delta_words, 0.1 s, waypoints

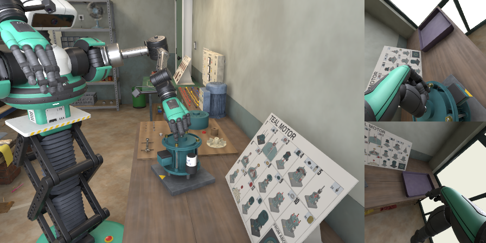R -313 114 551, 0 100 0, 80 0 -60, 96, tips 15 -12 123, 21 106 124, 4 106 125, -13 107 122, -28 104 102. L -19 355 790, 17 98 7, -36 0 93, 0, tips 22 -44 81, 18 -48 124, 6 -44 74, -10 -40 66, -22 -38 60. Base. Camera 539, 0 35 94, 100 0 0

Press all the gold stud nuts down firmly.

R up 1 tipaway 0r500500500 L right 1 up 1 near 13 tipaway 0t500500500i500500500m500500500r500500500l500500501 B500500500
